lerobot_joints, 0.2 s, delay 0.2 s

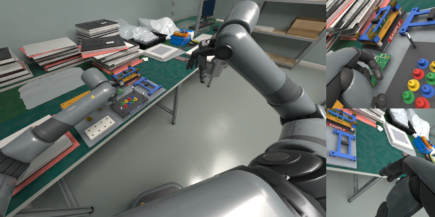R joints 25 71 3 133 67 -97 46, 504 -291 264, 0 0 -100, 100 0 0, 96, tips 17 -13 122, 29 106 123, 6 107 125, -18 107 121. L joints 51 44 -50 102 34 -78 59, 657 107 91, 3 0 -100, -100 2 -3, 13, tips 17 -26 107, 26 -66 109, 6 -43 75, -13 -41 67. Torso joints 525. Base. Camera 125 -23 527, 63 -19 -75, -29 -96 0
{"right_j1.pos": 24.8, "right_j2.pos": 70.9, "right_j3.pos": 3.1, "right_j4.pos": 132.8, "right_j5.pos": 66.8, "right_j6.pos": -96.9, "right_j7.pos": 45.5, "right_grip.pos": 100, "right_thumb_x.pos": 16.8, "right_thumb_y.pos": -12.7, "right_thumb_z.pos": 121.9, "right_index_x.pos": 29.1, "right_index_y.pos": 106.0, "right_index_z.pos": 123.5, "right_middle_x.pos": 5.6, "right_middle_y.pos": 107.0, "right_middle_z.pos": 124.6, "right_ring_x.pos": -18.0, "right_ring_y.pos": 106.8, "right_ring_z.pos": 121.1, "left_j1.pos": 51.2, "left_j2.pos": 43.7, "left_j3.pos": -50.3, "left_j4.pos": 102.0, "left_j5.pos": 34.4, "left_j6.pos": -78.1, "left_j7.pos": 59.1, "left_grip.pos": 13, "left_thumb_x.pos": 17.0, "left_thumb_y.pos": -26.0, "left_thumb_z.pos": 107.5, "left_index_x.pos": 25.7, "left_index_y.pos": -66.4, "left_index_z.pos": 108.8, "left_middle_x.pos": 5.6, "left_middle_y.pos": -43.5, "left_middle_z.pos": 74.6, "left_ring_x.pos": -13.1, "left_ring_y.pos": -40.5, "left_ring_z.pos": 66.8, "t1.pos": 524.8, "forward.pos": 0.0, "left.pos": 0.0, "turn_left.pos": 0.0}

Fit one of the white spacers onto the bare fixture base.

{"right_j1.pos": 24.8, "right_j2.pos": 70.9, "right_j3.pos": 3.1, "right_j4.pos": 132.8, "right_j5.pos": 66.8, "right_j6.pos": -96.9, "right_j7.pos": 45.5, "right_grip.pos": 100, "right_thumb_x.pos": 16.8, "right_thumb_y.pos": -12.7, "right_thumb_z.pos": 121.9, "right_index_x.pos": 29.1, "right_index_y.pos": 105.9, "right_index_z.pos": 123.5, "right_middle_x.pos": 5.6, "right_middle_y.pos": 107.0, "right_middle_z.pos": 124.6, "right_ring_x.pos": -18.0, "right_ring_y.pos": 106.8, "right_ring_z.pos": 121.1, "left_j1.pos": 52.3, "left_j2.pos": 44.9, "left_j3.pos": -48.3, "left_j4.pos": 102.4, "left_j5.pos": 36.9, "left_j6.pos": -79.5, "left_j7.pos": 57.5, "left_grip.pos": 13, "left_thumb_x.pos": 17.0, "left_thumb_y.pos": -26.5, "left_thumb_z.pos": 107.5, "left_index_x.pos": 25.7, "left_index_y.pos": -66.5, "left_index_z.pos": 108.8, "left_middle_x.pos": 5.6, "left_middle_y.pos": -43.5, "left_middle_z.pos": 74.7, "left_ring_x.pos": -13.2, "left_ring_y.pos": -40.7, "left_ring_z.pos": 66.3, "t1.pos": 524.7, "forward.pos": 0.0, "left.pos": 0.0, "turn_left.pos": 0.0}
